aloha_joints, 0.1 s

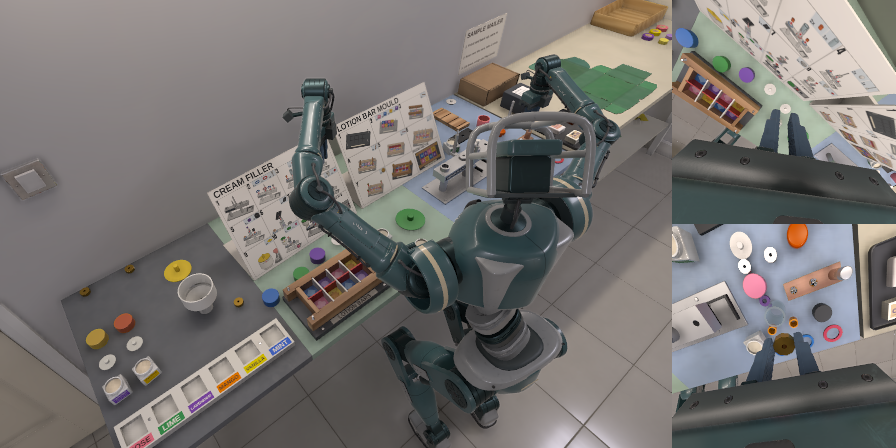R joints 113 67 -97 61 -89 106 -10, 463 -560 174, 0 0 -100, 6 -100 0, 28. L joints 131 35 -107 68 -61 109 74, 500 250 310, -1 0 -100, 65 -76 0, 13. Torso joints 251. Base. Camera -382 624 1056, 62 -28 -73, -46 -89 -5
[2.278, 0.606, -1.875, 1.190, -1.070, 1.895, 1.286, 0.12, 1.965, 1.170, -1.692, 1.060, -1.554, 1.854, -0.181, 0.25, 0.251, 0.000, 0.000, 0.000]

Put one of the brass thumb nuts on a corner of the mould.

[2.279, 0.607, -1.874, 1.192, -1.070, 1.895, 1.287, 0.12, 1.966, 1.171, -1.691, 1.062, -1.554, 1.855, -0.180, 0.17, 0.251, -0.005, 0.017, -0.006]
